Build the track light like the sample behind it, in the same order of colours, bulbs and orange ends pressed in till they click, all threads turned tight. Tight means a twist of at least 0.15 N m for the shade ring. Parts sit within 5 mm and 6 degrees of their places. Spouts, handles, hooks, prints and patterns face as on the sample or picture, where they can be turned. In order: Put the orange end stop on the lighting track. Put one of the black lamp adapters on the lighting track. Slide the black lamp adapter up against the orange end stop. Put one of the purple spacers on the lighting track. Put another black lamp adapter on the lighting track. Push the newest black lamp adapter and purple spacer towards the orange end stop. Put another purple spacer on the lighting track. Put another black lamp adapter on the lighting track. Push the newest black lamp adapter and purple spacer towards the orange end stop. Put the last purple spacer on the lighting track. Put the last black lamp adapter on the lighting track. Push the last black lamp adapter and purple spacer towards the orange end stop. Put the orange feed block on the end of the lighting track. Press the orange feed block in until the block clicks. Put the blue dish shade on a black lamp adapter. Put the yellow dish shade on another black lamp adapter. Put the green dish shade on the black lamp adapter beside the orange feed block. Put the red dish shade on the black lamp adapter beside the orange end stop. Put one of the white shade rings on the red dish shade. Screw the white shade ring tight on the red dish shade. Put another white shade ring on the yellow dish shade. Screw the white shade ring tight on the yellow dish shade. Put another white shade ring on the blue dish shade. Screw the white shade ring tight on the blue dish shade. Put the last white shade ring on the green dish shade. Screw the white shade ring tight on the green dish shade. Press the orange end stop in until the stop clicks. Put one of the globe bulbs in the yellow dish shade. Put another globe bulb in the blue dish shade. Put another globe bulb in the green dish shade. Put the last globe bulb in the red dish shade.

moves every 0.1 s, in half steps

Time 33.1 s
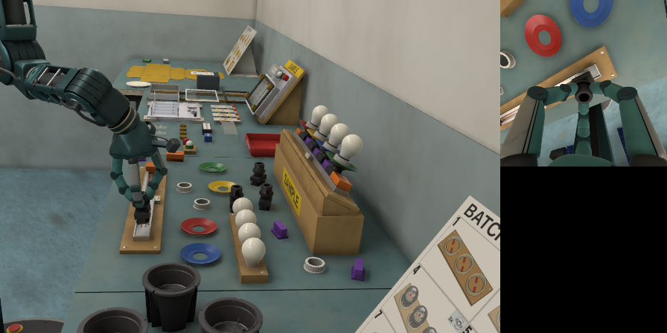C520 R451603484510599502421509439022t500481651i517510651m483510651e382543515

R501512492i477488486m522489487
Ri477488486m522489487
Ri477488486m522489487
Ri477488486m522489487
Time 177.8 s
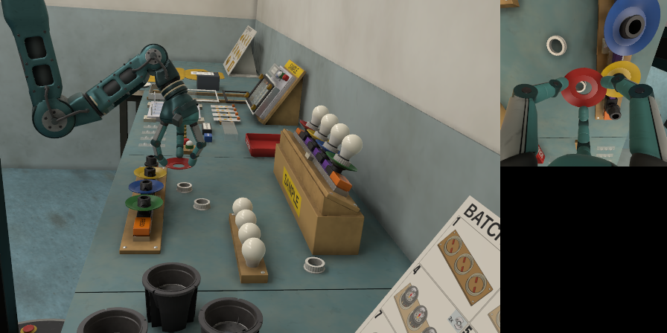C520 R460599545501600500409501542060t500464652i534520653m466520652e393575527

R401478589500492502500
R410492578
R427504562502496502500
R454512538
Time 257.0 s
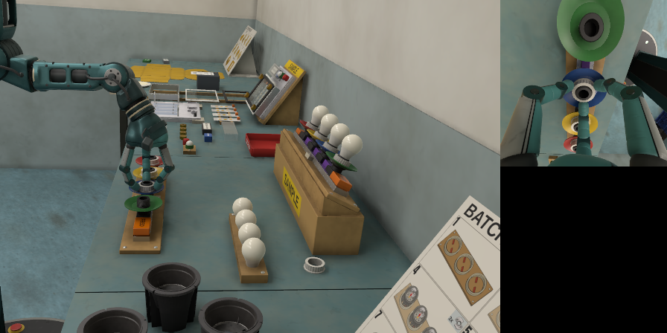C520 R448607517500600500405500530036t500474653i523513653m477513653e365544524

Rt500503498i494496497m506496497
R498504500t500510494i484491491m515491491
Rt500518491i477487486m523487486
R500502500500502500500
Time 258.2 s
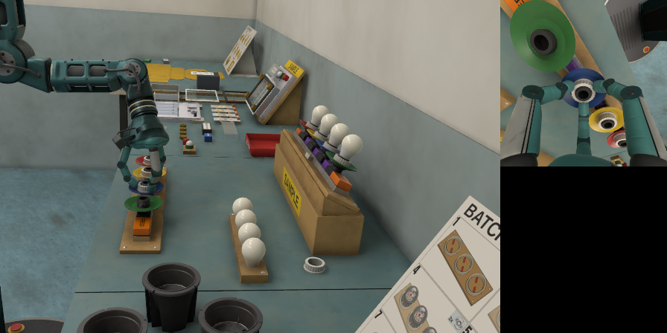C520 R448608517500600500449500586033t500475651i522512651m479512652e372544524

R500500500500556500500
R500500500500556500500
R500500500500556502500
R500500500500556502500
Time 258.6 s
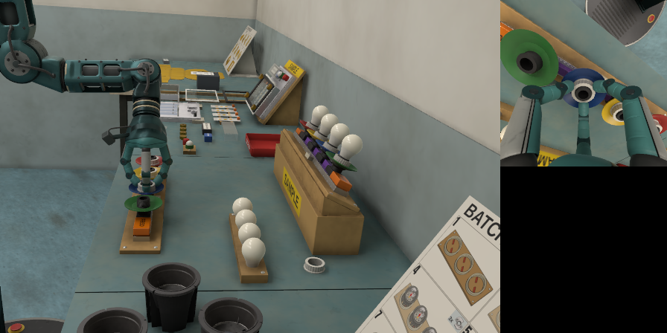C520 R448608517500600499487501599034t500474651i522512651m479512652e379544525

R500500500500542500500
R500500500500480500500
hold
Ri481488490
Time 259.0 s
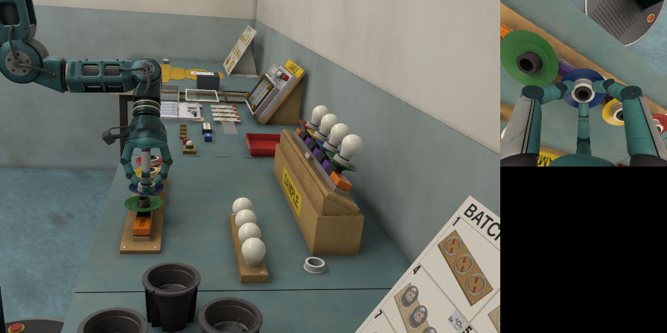C520 R448608517500600499483501599033t500474651i521512651m479512651e380544525

hold
Ri481488490m520487489
R500500500500510500500i481487490m520487489
R498498500502530500500t500517492i481487489m520487488
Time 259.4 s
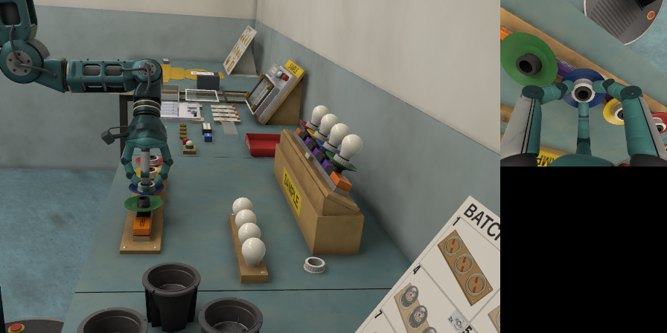C520 R448608517500600499489501599033t500474651i521512651m479512651e380544525

R498498500502544500500t500515494i484489492m517489491
R500500500500550500500t500511495i488491494m513491493
R500500500500552500500t500513494i485490492m515490492
R498500500500552500500t500515494i483488491m517488491
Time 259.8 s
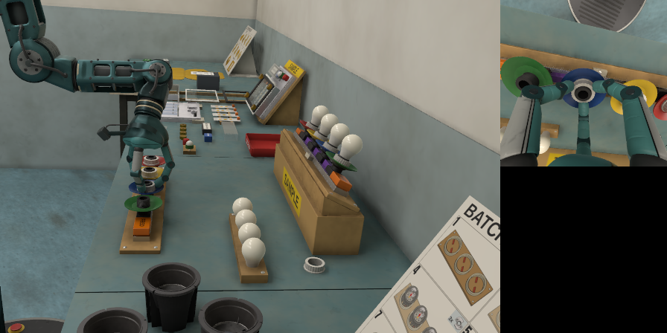C520 R448608517501600500524500597033t500474651i521512651m479512651e386543525

R500500500500480500500i483488491m517488491
Ri483488491m517488491
Ri483488491m517488491
Ri483488491m517488491
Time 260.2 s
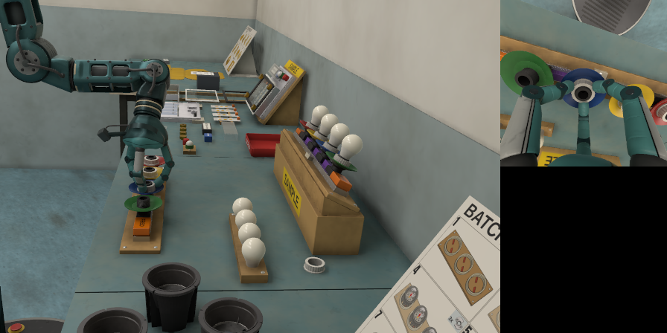C520 R448608517501600500511500599033t500474651i521512651m479512651e384543525

Ri484488491m517488491
Rt500508497i491494496m509494496
R500500500500500500500t500499500i499500500m501500500
R500500500500502500500i501500500m499500500
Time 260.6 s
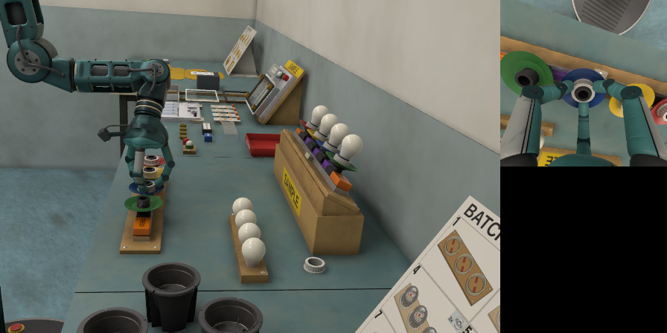C520 R448608517501600500512500599035t500473652i522513651m478513652e385543525

Rt500498500i501501500m499501500
R500500500t500498500i502501500m499501500
R500500500500500500500t500498500i502501500m498501500
R500490500t500492500i508505500m491505500
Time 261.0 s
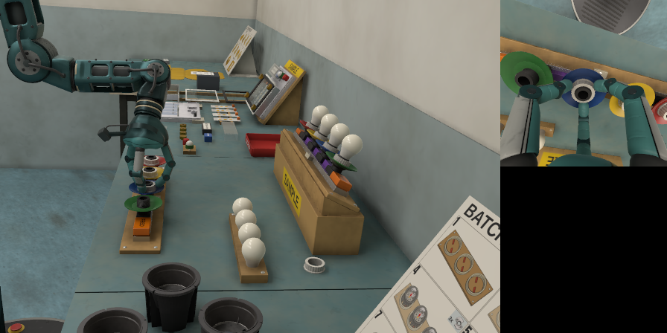C520 R448608517500600500513500599040t500471652i524514651m476514652e385543525

R500474500t500492501i508505501
R508462487
R523460467500498500500
R543464441500496500500
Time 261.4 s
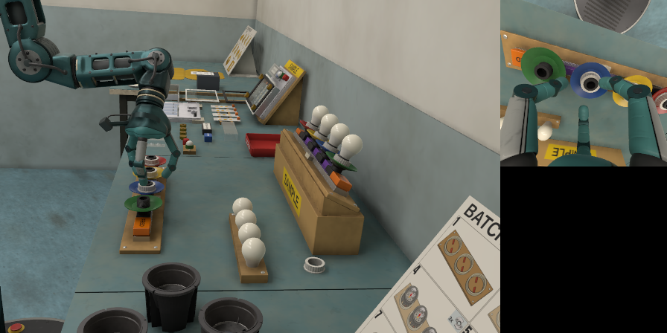C520 R451600512501600500512500599056t500463653i531518652m468518652e386543525

R560474416500494500500t500499500m500500501
R571484399500492502500
R575490393500492502500
R576494391498490500500
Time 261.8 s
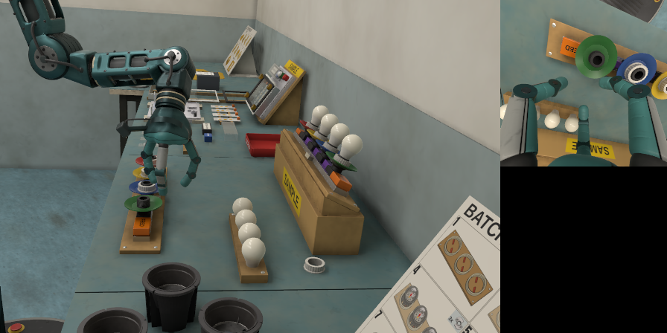C520 R465597491499600501506499600057t500463653i531518652m468518653e400540520

R576494391498490498500
R568494400498492500500
R560496416498494500500
R545498440
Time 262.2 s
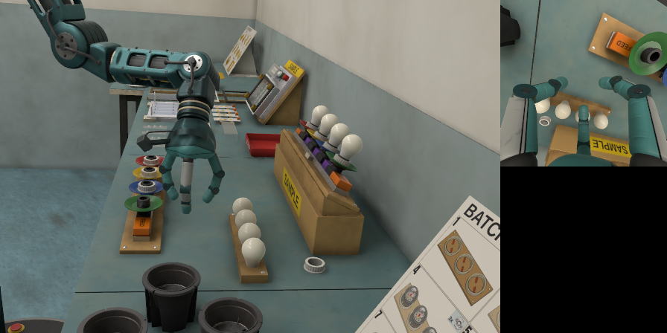C520 R479596471499600500501500600057t500463653i531518652m468518653e416531510

R527498463
R512498484
hold
hold
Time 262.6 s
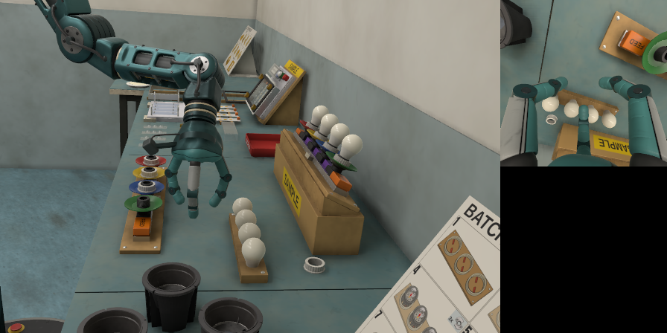C520 R481595468500600500501500600057t500463653i531518652m468518653e420528507

hold
hold
B503500500
B512500500
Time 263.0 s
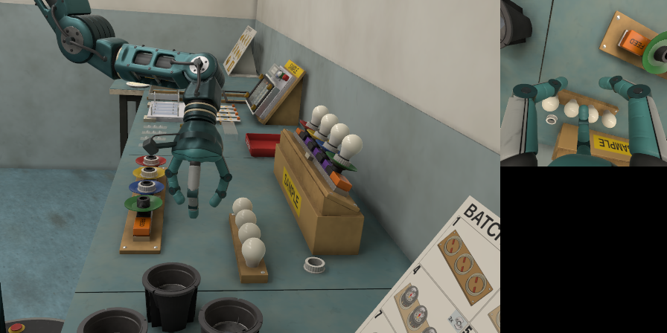C520 R482595468500600500501500600057t500463653i531518652m468518653e420528507

B526500500
B540500500
R510506499 B550500500
B558500499
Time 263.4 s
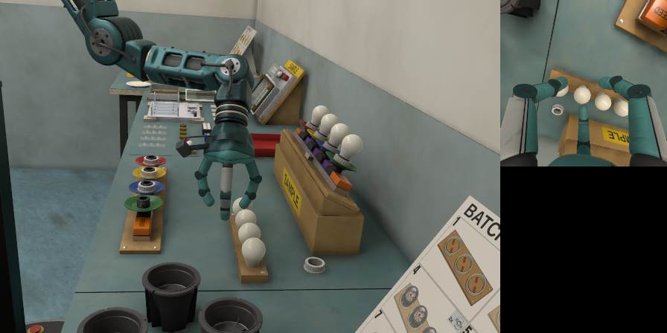C520 R499595467500600500501500600057t500463653i531518652m468518653e435528506

B563500499
B564500499
B562500500
B556500500
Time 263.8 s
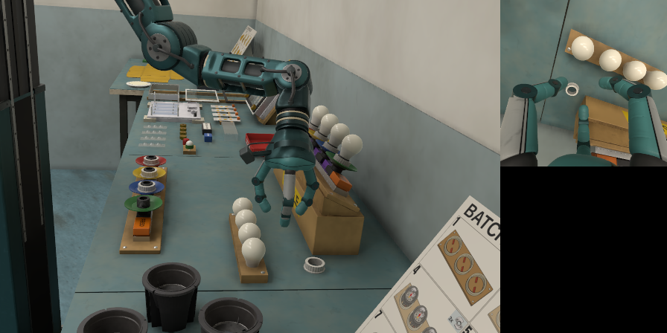C520 R526596465500600500501500600057t500463653i531518652m468518653e462528505

B548500500
B537500499
B525500499
B511500500
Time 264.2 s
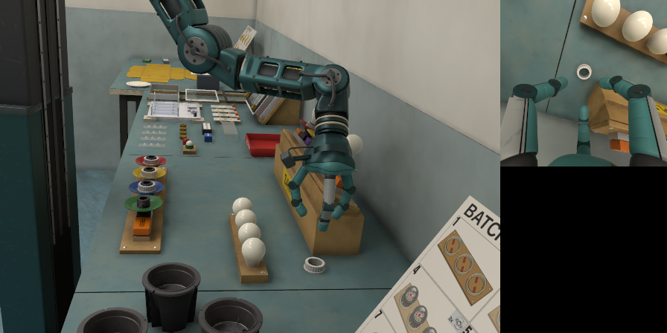C520 R541596464499600500501500600057t500463653i531518652m468518653e479528504

hold
hold
R496500501 B501500500
R502516500e500514500
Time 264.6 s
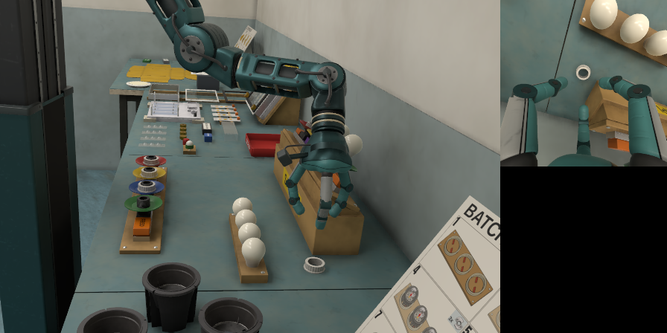C520 R540596465500600500501500600057t500463653i531518652m468518653e479528504

R506534499e500532500
R504548499e502542500
R500552500e502542498
R496548499e502542500
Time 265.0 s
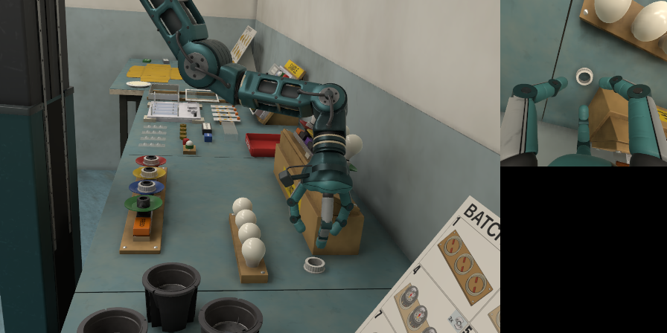C520 R541606465499600500501500600057t500463653i531518652m468518653e480535504

R498540502e500542500
R500538500e500542500
R502540500e500542500
R502532500e498544500
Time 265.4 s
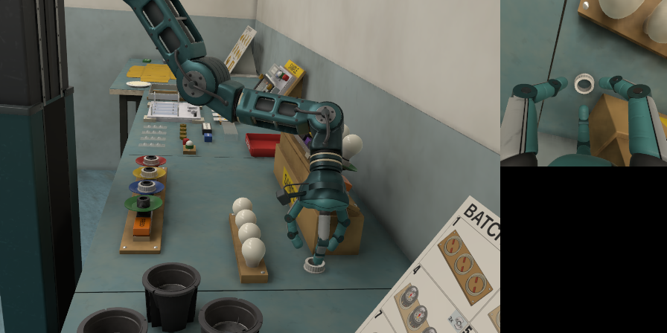C520 R541615465500600500501500600057t500463653i531518652m468518653e480544504

R500514500e498528502
hold
hold
hold
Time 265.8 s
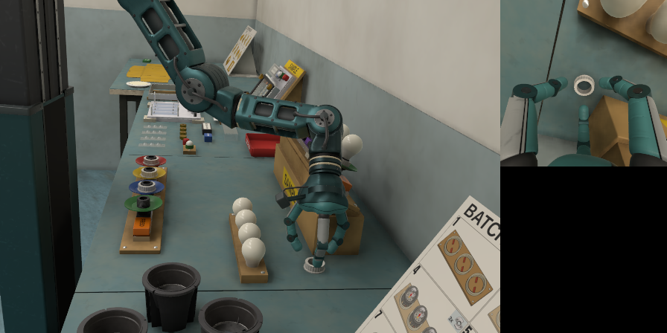C520 R540615465500600500501500600057t500463653i531518652m468518653e479548504

hold
R502516502
R501528504500498500500
R501530504
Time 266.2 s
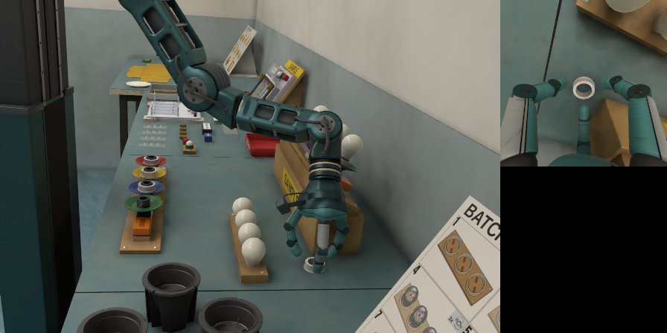C520 R541619465500600500500500600057t500463653i531518652m468518653e480547504

R502526502
R500518502
hold
hold
R500500500m499500500
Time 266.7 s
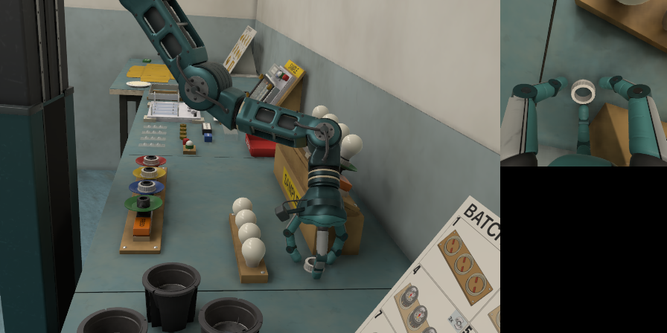C520 R541622465500600500500500600057t500463653i531518652m468518653e481547504

hold
Rt500506500i495497500m505497500
Rt500511500i490494500m510494500
Rt500512500i490494500m511494500
Rt500512500i489494500m511494500
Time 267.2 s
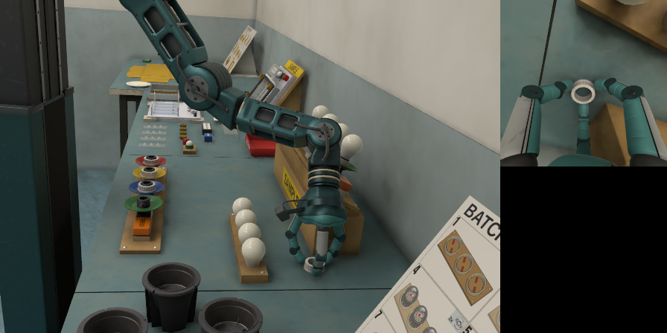C520 R541622465500600500500500600037t500473653i523513653m476514653e481547504

Rt500502499i498499499m503498499
Rt500504498i494497497m506496497
Rt500505497i493496496m508495496
Rt500507498i492495497
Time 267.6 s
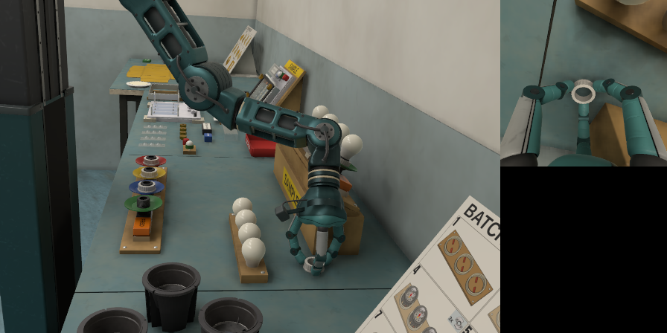C520 R541622465500600500500500600035t500474652i522513652m478513652e481547504

R500492500t500507498m508495497
R500478500
R500452500i492495497m509495497
R500420500
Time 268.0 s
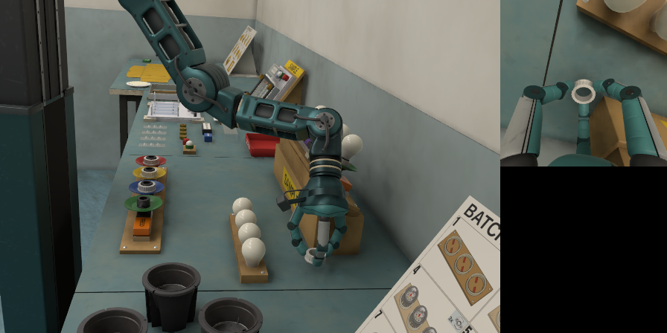C520 R541615465500600500500500600034t500475652i522513652m478513653e480548504

R500402500
R500400500
R500420502
R500450500
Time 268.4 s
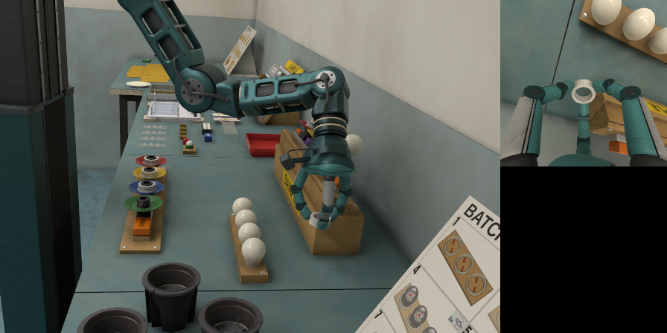C520 R541596465500600499500501600034t500475652i522513652m478513653e479548505

R500476500
hold
hold
hold
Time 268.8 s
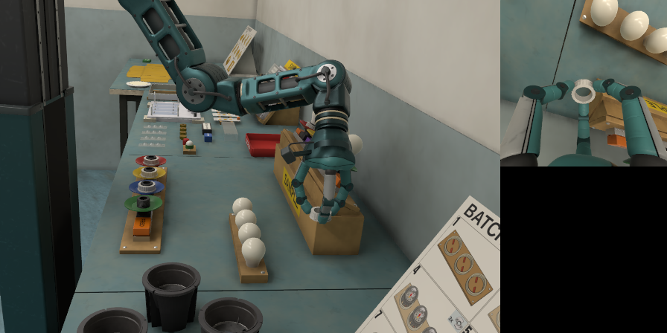C520 R541594465500600500500500600034t500475652i522513652m478513653e479548504

B496500500
B486500500
B472500500
B459500500
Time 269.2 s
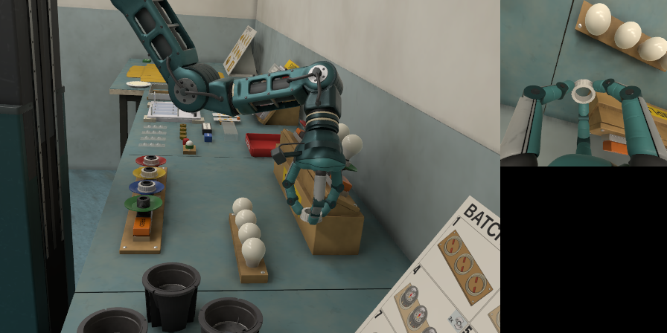C520 R534595466499600500500500600034t500475652i522513652m478513653e474548505

B449500500
B442500500
B438500500
B439500500
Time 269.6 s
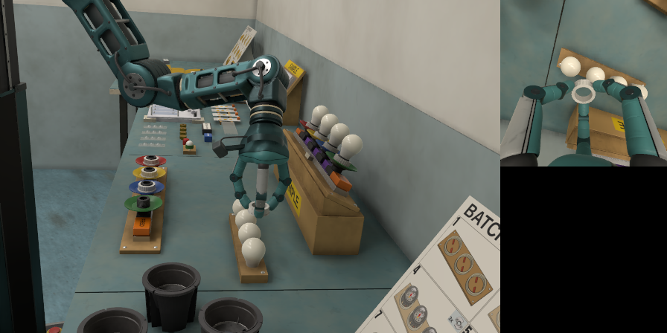C520 R508594467500600500500500600034t500475652i522513652m478513653e450548506

B445500500
B454500500
B466500500
B480500500
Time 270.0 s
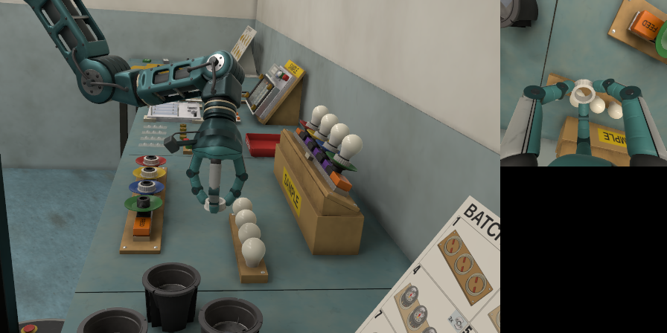C520 R489594468500600500500500600034t500475652i522513652m478513653e430548507

hold
hold
hold
hold
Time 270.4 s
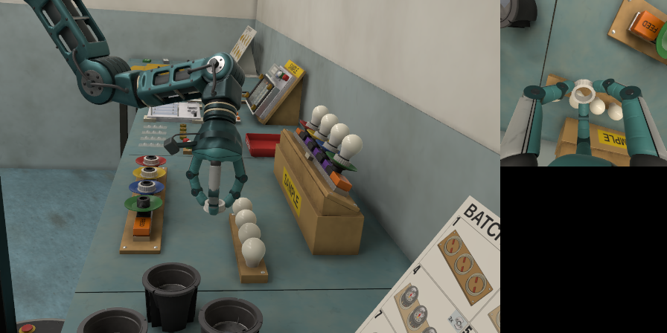C520 R490595468500600500500500600034t500475652i522513652m478513653e428548507

hold
hold
hold
hold
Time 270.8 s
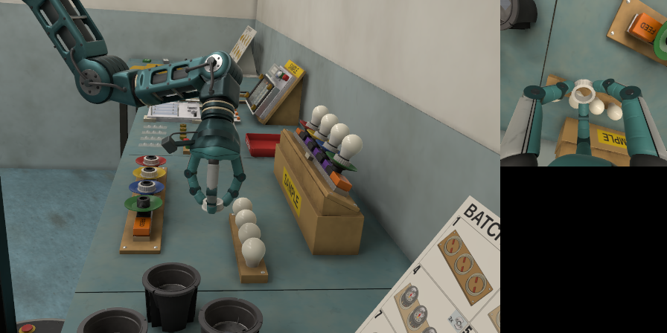C520 R490594468500600500500500600034t500475652i522513652m478513653e428548507

R488502511500494500500
R469502522500488500500
R447502535500472500500
R431502547500454500500
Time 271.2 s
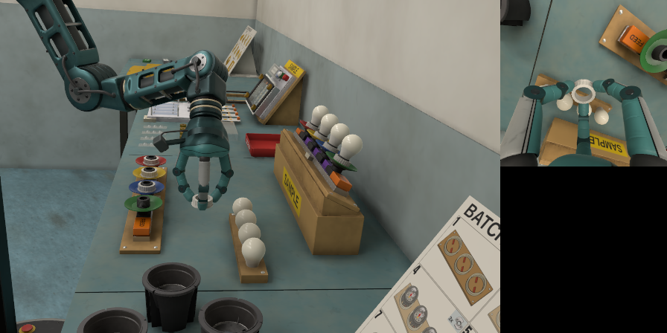C520 R482595473500600500485500599034t500475652i522513652m478513653e421553510

R413506561500438500500
R402508569502428500500
R400510569502426500500
R404512565500430500500
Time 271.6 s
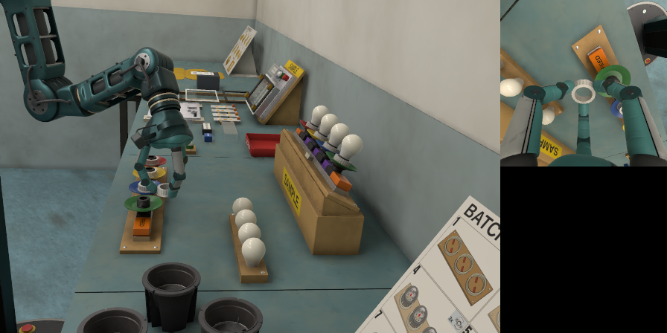C520 R462596488500600500438500579034t500475652i522513652m478513653e396563519

R422518554500444500500
R440524542502460500500
R466524524502478500500
R484520510
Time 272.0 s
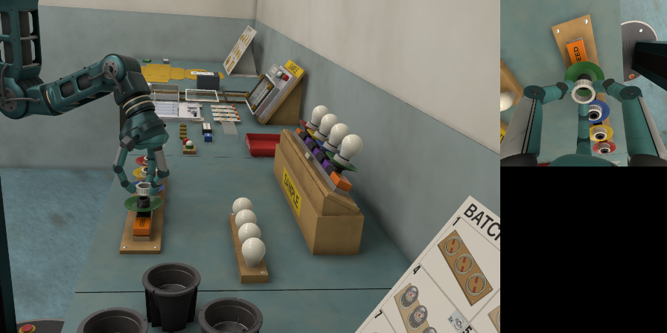C520 R451601496501600500420500560034t500475652i522513652m478513653e377564524

hold
R500504500
hold
hold
hold
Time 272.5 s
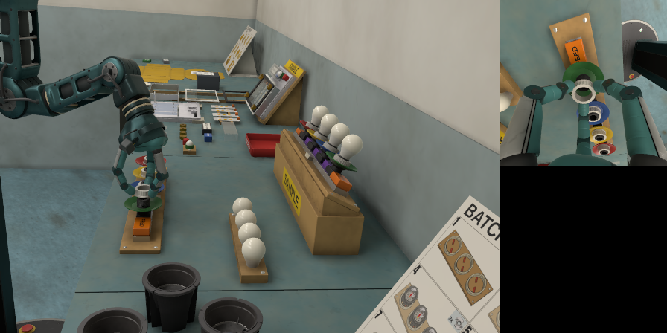C520 R451602496500600500421500561034t500475652i522513652m478513653e376564524

R501506496500500502500
R499512494
R499518494
R498520498
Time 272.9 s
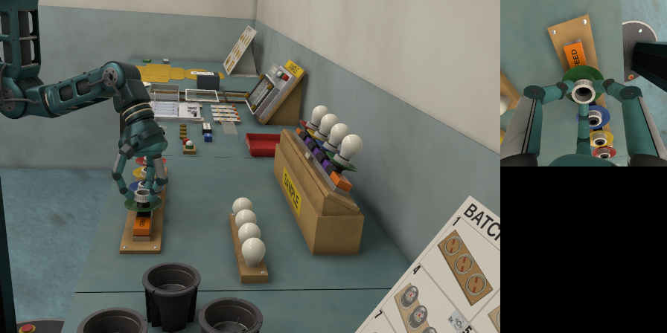C520 R451605495499600500421499561034t500475652i522513652m478513653e376564525

R500518500
R500516500498506500500
R500510500498538500500
R500504500500574500500
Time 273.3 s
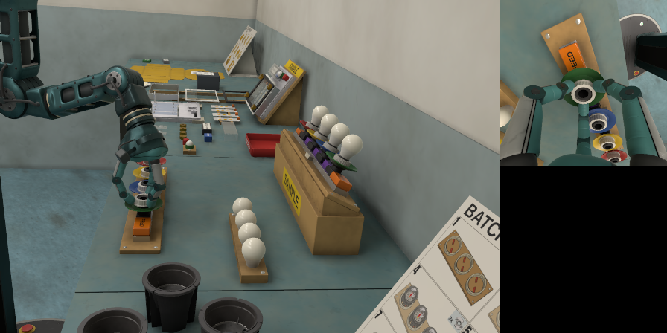C520 R451607495500600500433500574034t500475652i522512652m478513653e376564524

R500504500500594500500
R500504500500596500500
R500504500500596500500
R500502500500590502500
